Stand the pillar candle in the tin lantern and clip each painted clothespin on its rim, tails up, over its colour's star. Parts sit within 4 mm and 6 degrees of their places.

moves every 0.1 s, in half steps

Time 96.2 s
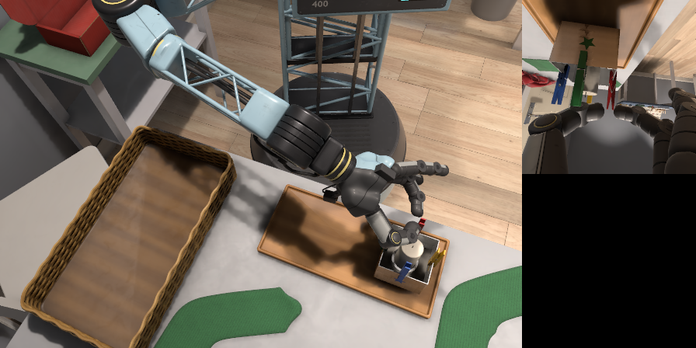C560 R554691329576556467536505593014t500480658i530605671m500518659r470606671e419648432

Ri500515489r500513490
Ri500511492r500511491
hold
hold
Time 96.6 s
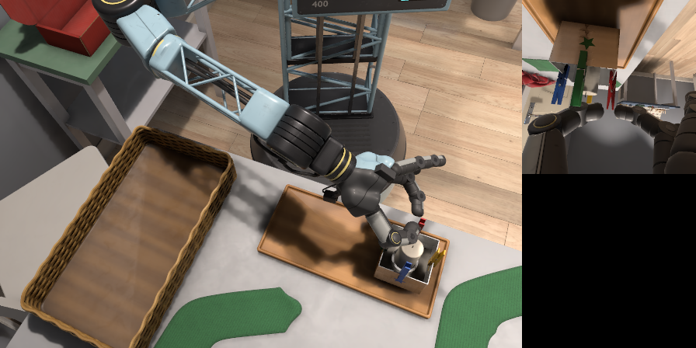C560 R554691329576556467536505593015t500480658i530623658m500518660r470622659e419648432

R498486500t500497500i500501499m500503500r500502498
R496470502502504502500t500494500m500506500
R490452508506512506500t500490500m500509500
R485442513510518510500t500488501m500511500e492398510
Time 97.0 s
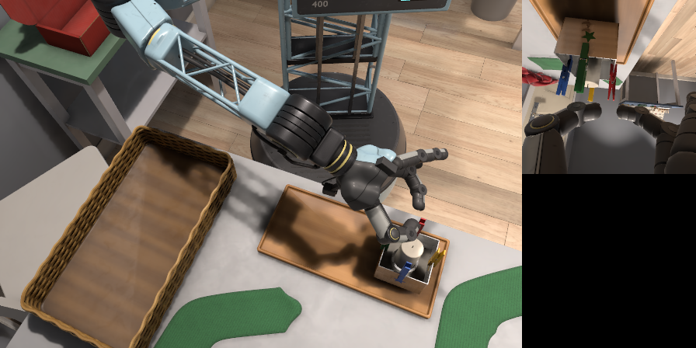C560 R553687329575557466539504592023t500476658i530625657m500522660r470624657e418639433

R479442515513524511500t500488501m500512501e493414516
R475446515513528511500t500488506m500512506e499412518
R473452517513532513500t500488511m500511511e505388518
R473462519515534513500t500489514m500511515e511382519
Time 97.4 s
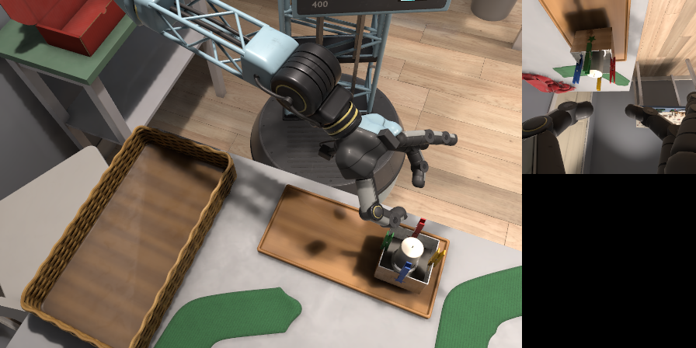C560 R547674332560568457559500581054t500461663i530625657m500538666r470625657e418617437

R471466517513534513500t500490512e517386519
R473470515511532514500m500506507e521400515
R477476513509528512500e521416513
R483482511506524508500e527416513
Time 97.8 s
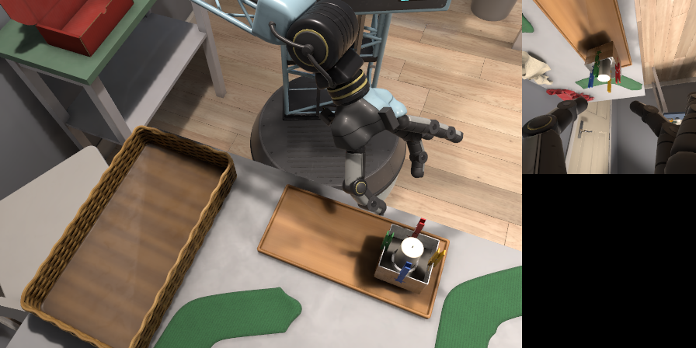C560 R541667336542576451576500564074t500450676i530625657m500548678r470625657e422595440

R486488507504518506500e522434509
R494492506504510504500e514464503
R496498502t500499500e506486502
Rt500499500
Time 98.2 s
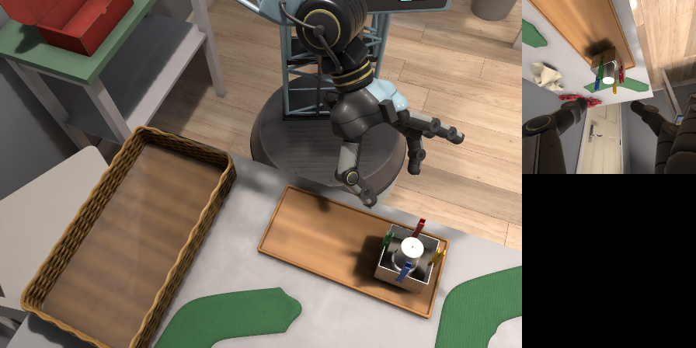C560 R538665337535579449582500557075t500450676i530625657m500548678r470625657e425585442

hold
hold
hold
hold
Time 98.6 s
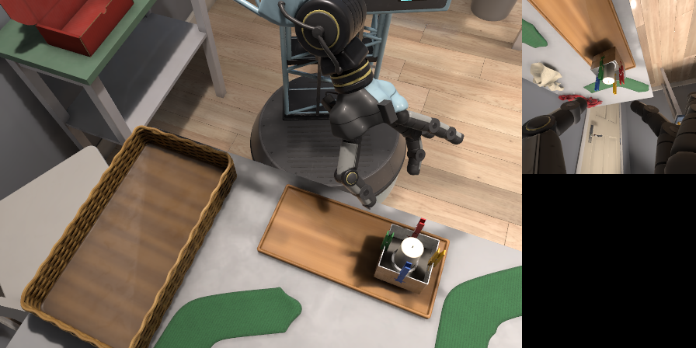C560 R538665337535579449582500557076t500450676i530625657m500548678r470625657e425585442

hold
hold
hold
hold
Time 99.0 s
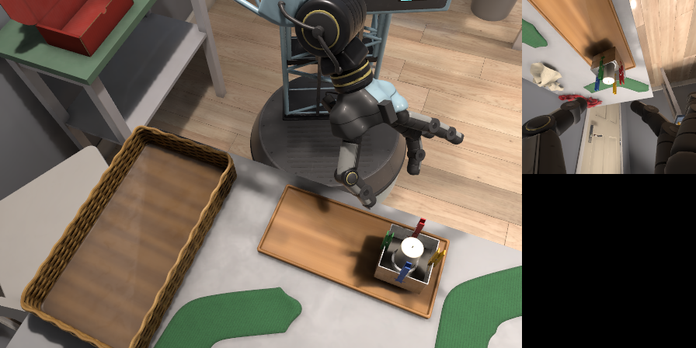C560 R538665337535579449582500557076t500450676i530625657m500548678r470625657e425585442

done
